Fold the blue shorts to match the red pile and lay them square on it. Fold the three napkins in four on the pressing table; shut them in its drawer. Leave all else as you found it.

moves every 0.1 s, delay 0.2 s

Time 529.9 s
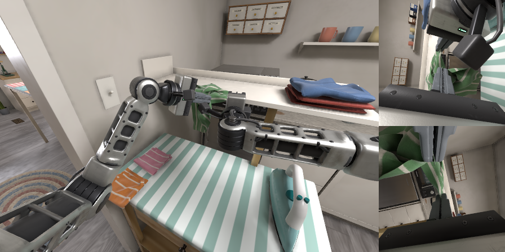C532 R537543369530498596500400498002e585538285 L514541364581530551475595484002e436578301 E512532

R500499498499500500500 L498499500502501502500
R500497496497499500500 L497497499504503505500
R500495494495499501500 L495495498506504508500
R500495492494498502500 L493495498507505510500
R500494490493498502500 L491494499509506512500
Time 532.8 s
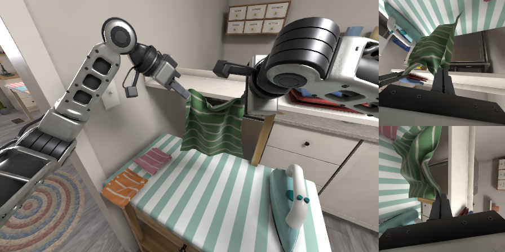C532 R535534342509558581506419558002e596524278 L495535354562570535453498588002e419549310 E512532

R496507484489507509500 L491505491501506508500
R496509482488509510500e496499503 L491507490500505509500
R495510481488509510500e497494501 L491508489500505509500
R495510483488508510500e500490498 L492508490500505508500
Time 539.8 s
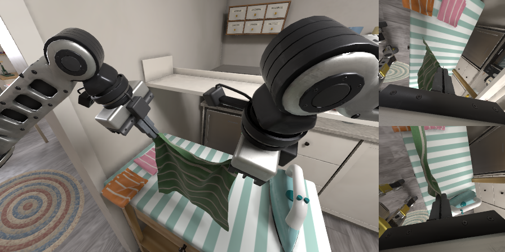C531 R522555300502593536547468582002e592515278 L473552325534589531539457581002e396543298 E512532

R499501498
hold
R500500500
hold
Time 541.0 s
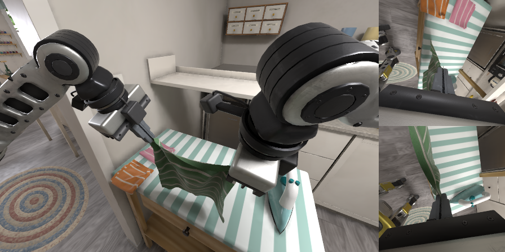C531 R521556298502594535547469582002e592515282 L472553323532589531540457581002e395543300 E512532

hold
R501501503499500500500
hold
R500500500
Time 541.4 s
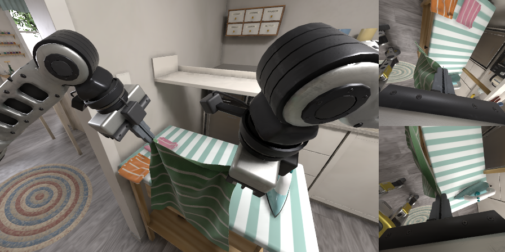C531 R521556298502594535547468582002e591515279 L472552323532589531540457581002e394543297 E512532

hold
hold
hold
hold
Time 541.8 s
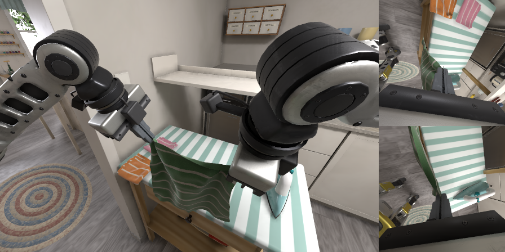C531 R521556298502594534547469582002e591515279 L472553323532589531540457581002e394543297 E512532

hold
hold
E498511
E494535
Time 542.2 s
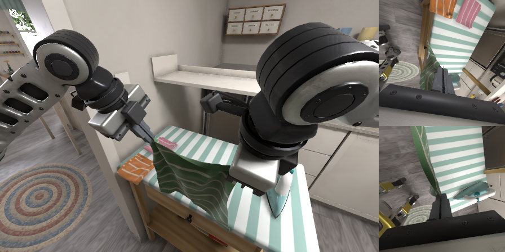C531 R521556298502594534547469582002e591515279 L472553323532589531540457581002e394543297 E512532

E490558
E488567
E491552
hold
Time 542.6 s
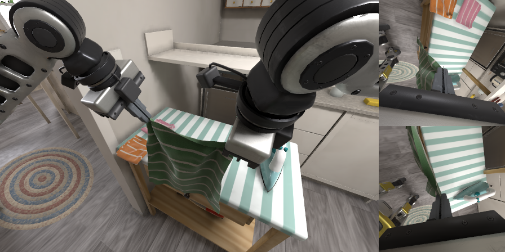C541 R519552300501594534545469584002e590512283 L469549324532589532538457582002e392539296 E510541

hold
hold
hold
hold
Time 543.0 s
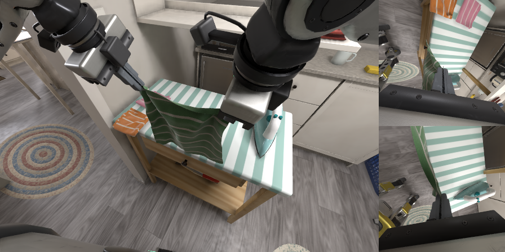C549 R518550302501594534543469585002e589509287 L467546325531589533536457583002e391536295 E509549

hold
hold
hold
hold
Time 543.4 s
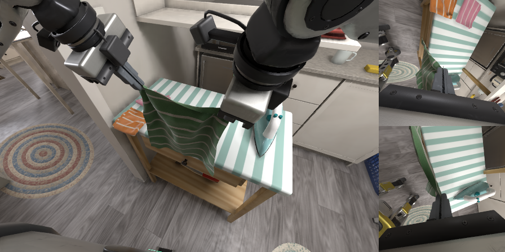C549 R518549302501594534543469585002e588509287 L467546325531589533536457583002e391536295 E509549

hold
hold
hold
hold
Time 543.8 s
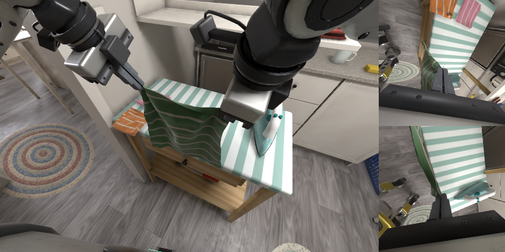C549 R518549302501594534543469585002e588509287 L467546325531589533536457583002e391536295 E509549

hold
hold
hold
hold
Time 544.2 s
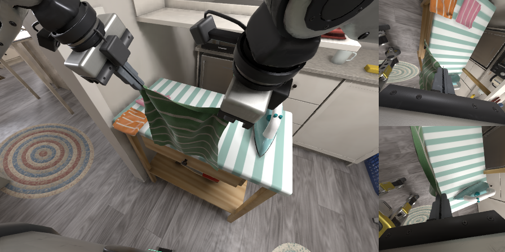C549 R518549302501594534543469585002e588509287 L467546325531589533536457583002e391536295 E509549

hold
hold
hold
hold
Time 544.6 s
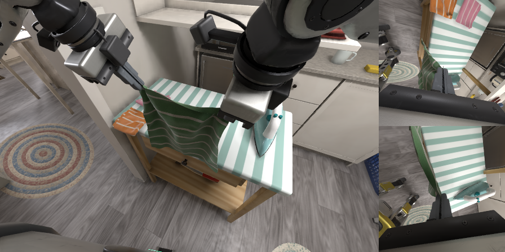C549 R518549302501594534543469585002e588509287 L467546325531589533536457583002e391536295 E509549

hold
hold
hold
hold
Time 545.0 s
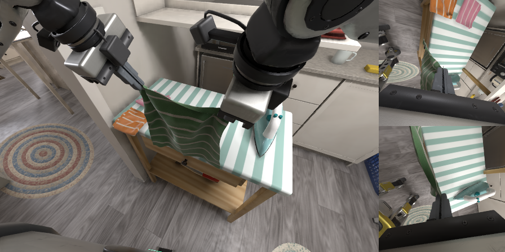C549 R518549302501594534543469585002e588509287 L467546325531589533536457583002e391536295 E509549

hold
hold
hold
hold
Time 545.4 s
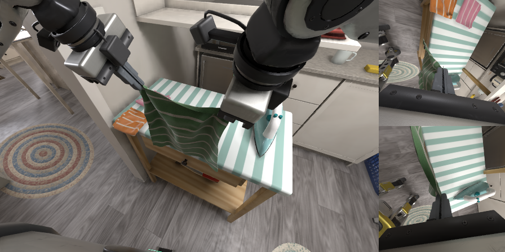C549 R518549302501594534543469585002e588509287 L467546325531589533536457583002e391536295 E509549

hold
hold
hold
hold
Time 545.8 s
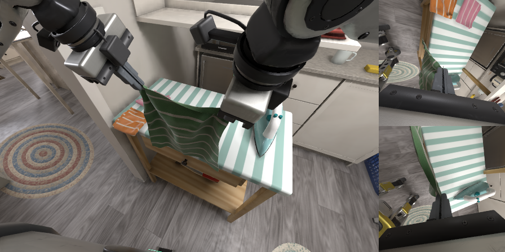C549 R518549302501594534543469585002e588509287 L467546325531589533536457583002e391536295 E509549

hold
hold
R500505500 L499505501
R500511501499500501500 L499511501
R500518501497500501500 L498518502499500501500
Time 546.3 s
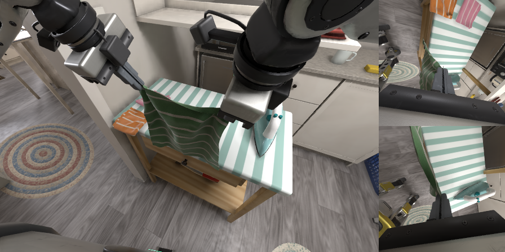C549 R517550302501594534543469585002e588509287 L467546325531589533536457583002e391536295 E509549

R500523502497500501500 L497523503
R500527502497500502500 L497527504499500500500
R499528502496500502500 L498528504499501500500
R499529503496499502500 L498529504499501501500
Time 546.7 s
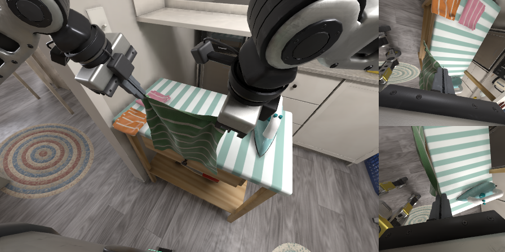C549 R517558303499595531544472586002e589514288 L466555327530590532536459583002e389539292 E509549

R499530505497499502500 L498530505499500501500
R499529505497500502500 L499529506
R500526507 L500526507499500500500
R503523511499500501500 L503523512
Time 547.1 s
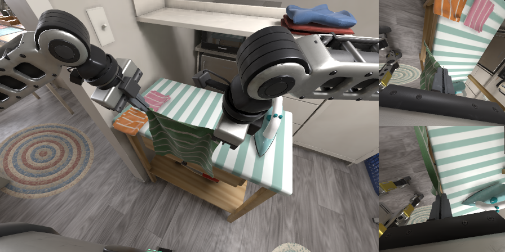C549 R517572305496597526544479587002e591522288 L465568329529591530537460584002e386544288 E509549

R506520516 L507520517
R509517521 L509517522
R511515523 L510516524
R511514524 L511515525
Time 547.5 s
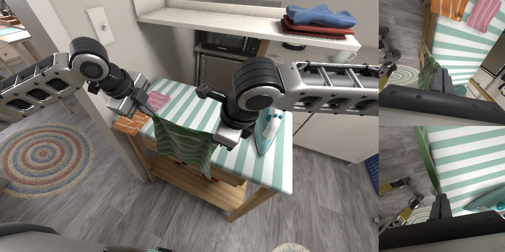C549 R519581311495597524544481588002e593529287 L467578335530591529537461584002e388548288 E509549

R511513524e504503497 L512514526
R511512524 L512512525
R510510523 L511511524500500500500
R510510523 L511510525
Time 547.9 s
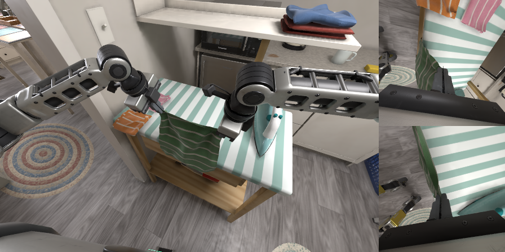C549 R524587321495597524544481588002e595532285 L472585346530591529537461584002e395553294 E509549

R511510523 L512510525
R512509523 L513509525
R512508523 L512508525
R511507524 L512508526
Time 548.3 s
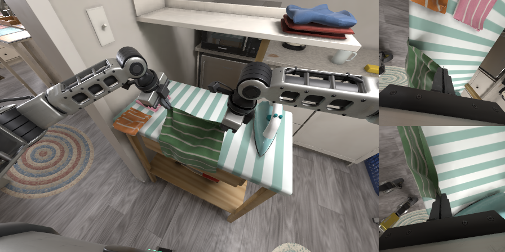C549 R529592332495597524544481588002e595534285 L477589357529591528538462584002e403555299 E509549

R511507524 L512508526
R512507524501500499500 L512507526501500500500
R512506525 L512506526502500500500
R512505526502500499500e494499504 L513506526
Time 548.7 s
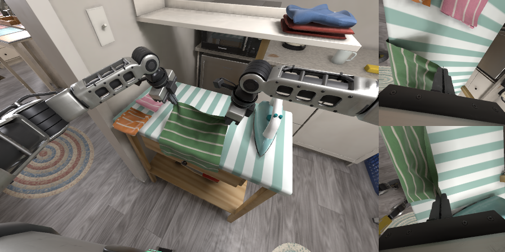C549 R534595342495597524544481588002e594536285 L483593369529591529538461584002e413556304 E509549

R512505526e493498505 L513505526502499499500
R513505526 L513504526
R512505526502501500500 L512505526502500499500
R512504525 L512504525
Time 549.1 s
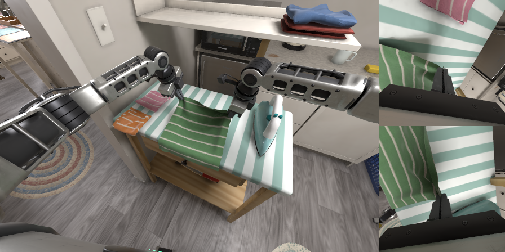C549 R539598354496597526543478587002e591536287 L488595380530590531537459584002e424554309 E509549

R511503522501500499500 L511503523
R508502518501500499500 L509501518502500500500
R506502512 L505501512
R503500506501500500500 L502501506
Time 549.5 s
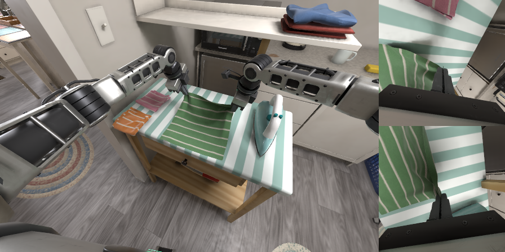C549 R544599364497596527544477587002e587537290 L494597391531590532537458583002e437551312 E509549

hold
R500500500
hold
hold
hold
